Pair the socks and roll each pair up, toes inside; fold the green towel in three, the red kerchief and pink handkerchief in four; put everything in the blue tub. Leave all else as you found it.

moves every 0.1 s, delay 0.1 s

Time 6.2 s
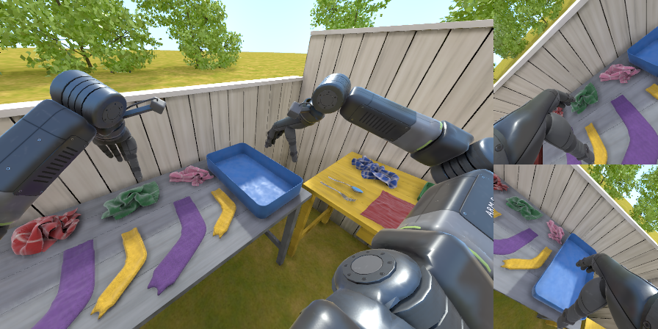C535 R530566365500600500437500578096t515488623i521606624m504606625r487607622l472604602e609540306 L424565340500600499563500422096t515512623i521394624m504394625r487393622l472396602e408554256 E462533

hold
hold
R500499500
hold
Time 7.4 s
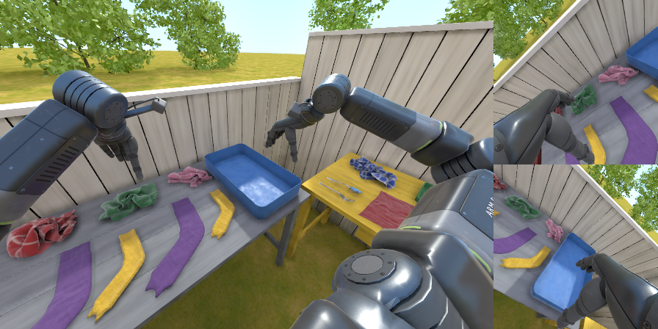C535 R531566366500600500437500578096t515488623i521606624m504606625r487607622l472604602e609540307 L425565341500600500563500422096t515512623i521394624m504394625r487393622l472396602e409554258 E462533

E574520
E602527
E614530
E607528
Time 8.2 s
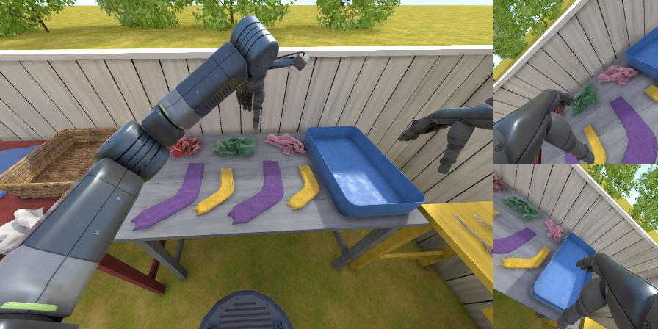C545 R610561323500600500496500600096t515488623i521606624m504606625r487607622l472604602e638536229 L510561366500600500504500400096t515512623i521394624m504394625r487393622l472396602e448549309 E498543

hold
hold
hold
hold
B503500500
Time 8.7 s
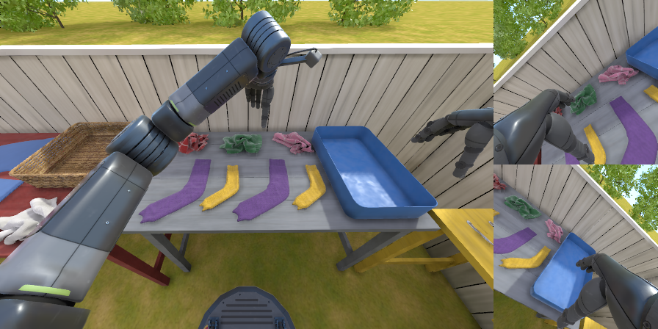C546 R612561320500600500499500600096t515488623i521606624m504606625r487607622l472604602e638536225 L513561366500600500501500400096t515512623i521394624m504394625r487393622l472396602e450549310 E500543

B512500500
B526500500
B539500500
B545500501
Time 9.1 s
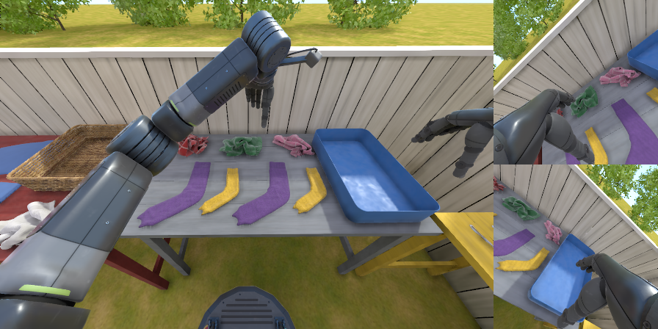C545 R612560321500600501499499600096t515488623i521606624m504606625r487607622l472604602e638536226 L513560367500600501501501400096t515512623i521394624m504394625r487393622l472396602e450549311 E500543

B542500501
B531500501
B516500500
hold
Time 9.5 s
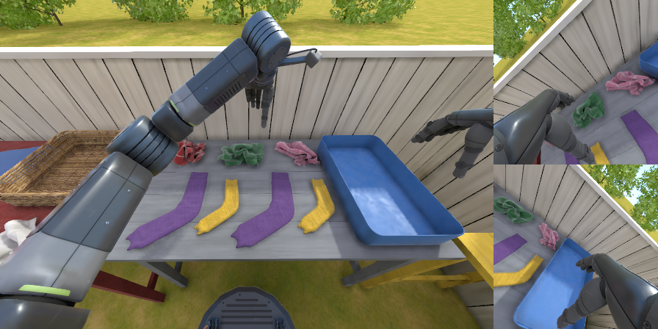C546 R612562319500600499499501600096t515488623i521606624m504606625r487607622l472604602e638535221 L513562365500600499501499400096t515512623i521394624m504394625r487393622l472396602e450549306 E500543

hold
hold
hold
hold
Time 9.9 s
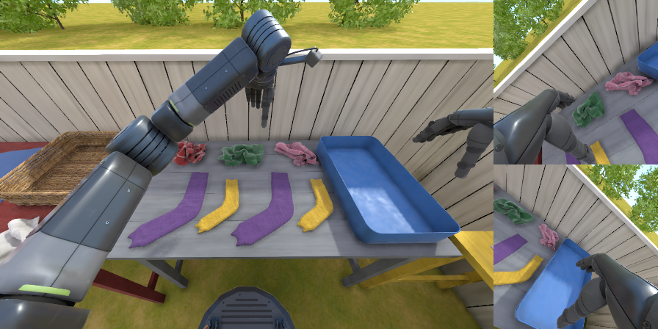C546 R612560320500600501499499600096t515488623i521606624m504606625r487607622l472604602e638535226 L513560366500600500501500400096t515512623i521394624m504394625r487393622l472396602e450549312 E500543

hold
hold
hold
hold
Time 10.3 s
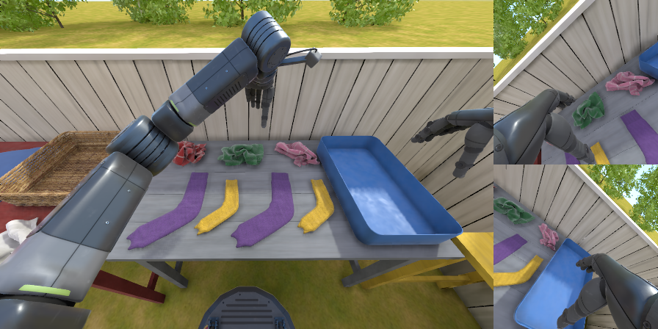C546 R612561320500600500499500600096t515488623i521606624m504606625r487607622l472604602e638536225 L513561366500600500501500400096t515512623i521394624m504394625r487393622l472396602e450549310 E500543

hold
R494503507t500504501i500497501m500496500r500496500l500497502 L501503493500502500500t500497501i500503501m500504500r500504500l500503502e496499500
R489507513t500509501i500491501m500491500r500491500l500493504e503512519 L504507487500504500500t500491501i500509501m500510500r500510500l500507504e490500500
R487509516500500499500t500511501i500489501m500488500r500488500l500491504e501502517 L505510484500505500500t500488501i500511501m500512500r500512500l500509505e491499501
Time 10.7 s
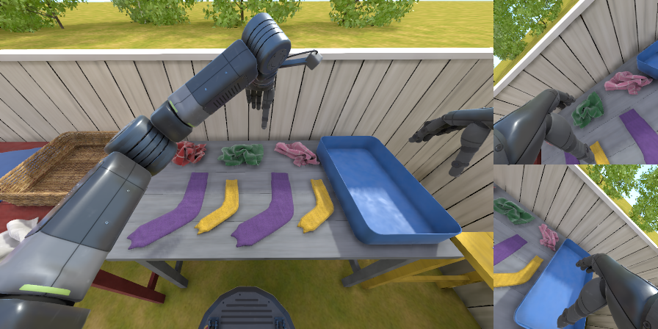C546 R611562322500600500499500600096t515490624i521604625m504604625r488604622l472603603e638537227 L514562364500600500499500400096t515511624i521396625m504396625r488396622l472397603e449549311 E500543

R487509516t500513500i500488500m500488500r500488500l501491504e497483510 L505510483500506500500t500488500i500512500m500512500r500512500l501509504e491499500
R487508515t500512500i500489500m500488500r500488500l501492503 L505508483500506500500t500489500i500511500m500512500r500512500l501510504e491498500
R485509516500500499500t500512500i500489500m500488500r500488500l500491502 L506509481500506499500t500488500i500511500m500512500r500512500l500509502e492498500
R482515521t500507500i500489500m500489500r500489500l500491501 L508515476500508500500t500497500i500506500m500507500r500507500e492502500
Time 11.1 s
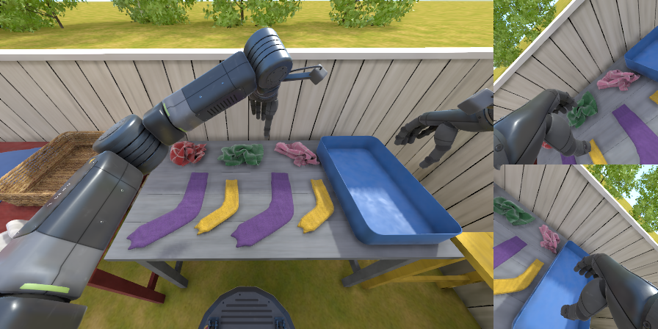C546 R606566328501600500499500600068t515506624i521588626m504589625r488589622l473592608e637531232 L517566357500600500491500400069t515495624i521412626m504412625r488411622l473409609e445549310 E500543

R479519527501500499500t500506500i500496500m500495500r500495500l500493501 L511520472500510500500t500489500i500504500m500501500r500504500l500505500e494508500
R477523530501501499500t500504500i500496500m500496500r500497500l500496500 L513524470499511500500t500498500m500502500r500502500l500501500
R477523529501501499500t500504500m500499500 L514524471499512499500t500496500i500505500m500504500r500504500l500504500
R478525528500500498500t500511499i500494499m500497499 L515525470500513500500t500494500m500503500r500503500l500503500
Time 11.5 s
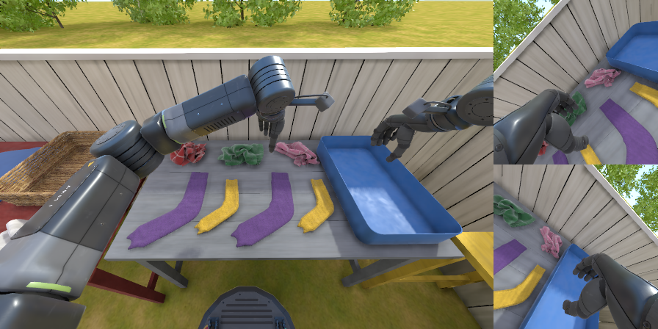C546 R597575340503600500499500600053t515513624i521581626m504581625r488581622l473582609e631517243 L522575346500600500477500403056t515487625i521417626m504417625r488418622l472415609e442552310 E500543

R479526527t500501500i500499500m500499500 L515526471500513500500t501481497i500510499m500505499
R480527525501500499500 L516527472500513500500t500497500i500502500m500502500
R482529523501501499500 L516530472500513500500t500505500i500499500m500501500
R484530521501501498500i500501500 L517530474500513500500t499510501i500496500
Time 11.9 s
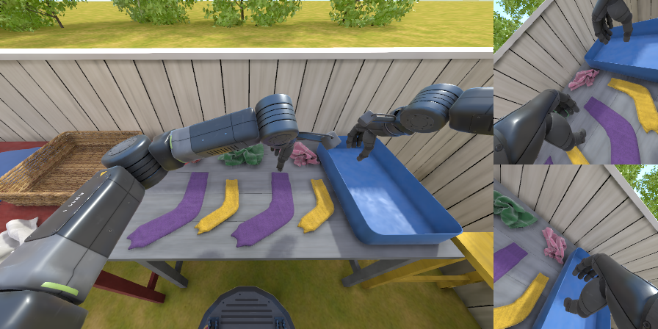C546 R588586351505600499499501600048t515516624i521579625m504579625r488580622l472582609e622510260 L529586334500600500459500409040t516478624i521424625m504421625r488420622l472418609e442560310 E500543

R485531518501500498500 L517531477499513499500e505517497
R487531515501500498500 L518532479499514499500i500499500
R490533513 L519534481500514500500
R493534510501500499500 L519534483500513500500
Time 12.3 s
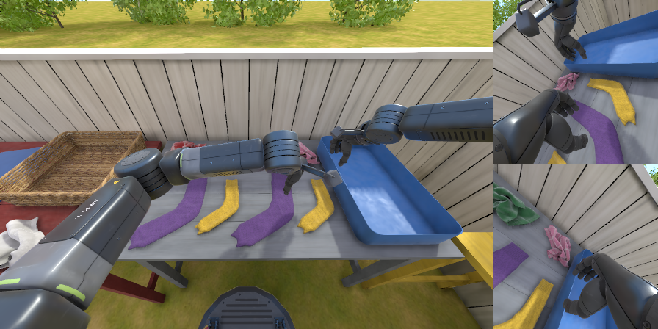C546 R583600359508600500499500600050t515515624i521579625m504579625r488580622l472582609e615512274 L537600325500600500441500419050t515485624i521421625m504421625r488420622l472418609e444568308 E500543

R495534507501500498500 L519535486500511499500
R495534504 L519535488500509499500
R496535503 L520536488500507500500
R497536503 L520536490500506500500e516515493
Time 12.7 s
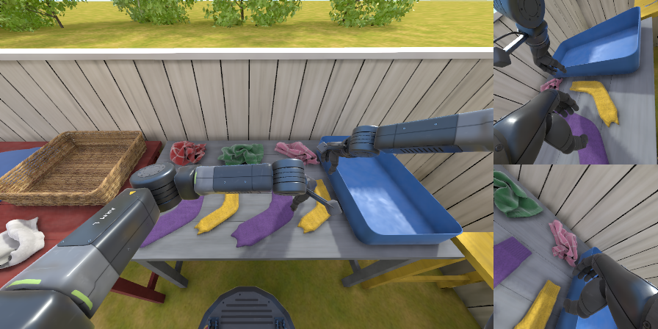C546 R581616362509600500499500600050t515515624i521579625m504579625r488580622l472582609e611519283 L546616320500600499430500429050t515485624i521421625m504421625r488420622l472418609e448576306 E500543

R498536502500500499500 L520537491500506499500
R498536502 L519536493501506499500
R497535501e484516519 L518535494501505500500
R498528500e475501520 L515528496500504500500e515517490
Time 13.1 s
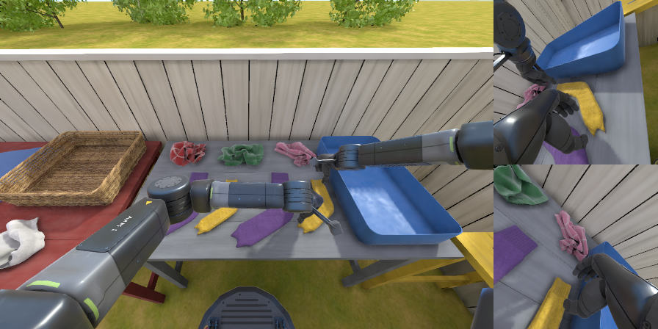C546 R580630363510599500499500600050t515515624i521579625m504579625r488580622l472582609e609530290 L553630317500600500424500434050t515485624i521421625m504421625r488420622l472418609e455584303 E500543

R499518499e475495517 L510520497500503499500e511514491
R500507498e486497509 L505509498
R500501498
hold
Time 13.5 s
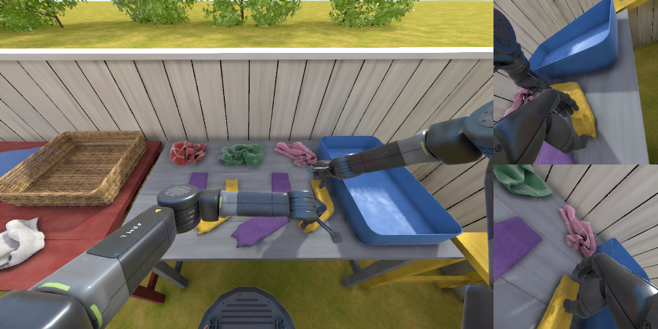C546 R580639363510599500499500600050t515515624i521579625m504579625r488580622l472582609e600529296 L558639316500600500422500438050t515485624i521421625m504421625r488420622l472418609e459589299 E500543

hold
hold
hold
L498498499
L497497499
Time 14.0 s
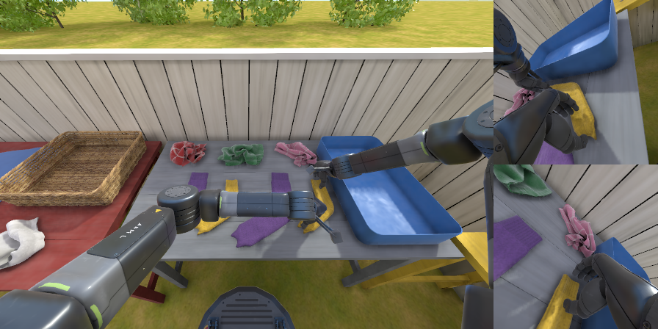C546 R580639363510599500499500600050t515515624i521579625m504579625r488580622l472582609e600530296 L558639316500600500422500438050t515485624i521421625m504421625r488420622l472418609e459589299 E500543

hold
hold
R499497499
R499490499
R499481499e504488493
